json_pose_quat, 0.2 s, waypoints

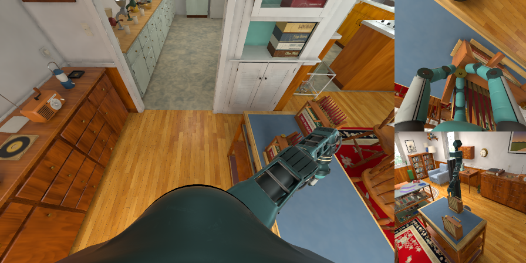R 334 -494 1064, 0 -6 -100, 100 2 0, 22, tips 0 -19 152, 18 10 152, -16 9 152. Base. Camera 103 1 1726, 59 1 -81, 1 -100 0
{"arm": {"position": [0.334, -0.494, 1.064], "rotation": [0.022, 0.698, 0.715, -0.021], "gripper": 0.022, "thumb": [0.000, -0.019, 0.152], "index": [0.018, 0.010, 0.152], "middle": [-0.016, 0.009, 0.152]}, "base": [0.000, 0.000, 0.000]}

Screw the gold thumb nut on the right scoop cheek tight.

{"arm": {"position": [0.334, -0.495, 1.063], "gripper": 0.025, "thumb": [0.000, -0.021, 0.151], "index": [0.019, 0.011, 0.151], "middle": [-0.018, 0.010, 0.151]}}
